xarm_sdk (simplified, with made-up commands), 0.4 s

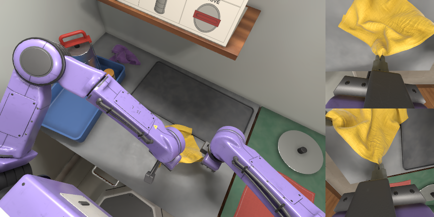R 442 -161 109, 0 0 -100, 100 -2 0, 2. L 355 -27 102, 0 0 -100, -16 -99 0, 3. Base. Camera 219 -79 798, 40 22 -89, 55 -84 4
right.set_servo_cartesian([442.4, -161.0, 108.7, 179.8, 0.1, 88.8])
right.set_gripper_position(17)
left.set_servo_cartesian([354.9, -27.3, 102.3, -179.8, 0.0, -9.0])
left.set_gripper_position(24)
base.move(0.0, 0.0, 0.0)

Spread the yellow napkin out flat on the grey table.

right.set_servo_cartesian([423.2, -148.7, 160.3, 180.0, 0.1, 76.4])
right.set_gripper_position(0)
left.set_servo_cartesian([360.5, 0.6, 158.1, -179.6, 0.2, -17.7])
left.set_gripper_position(0)
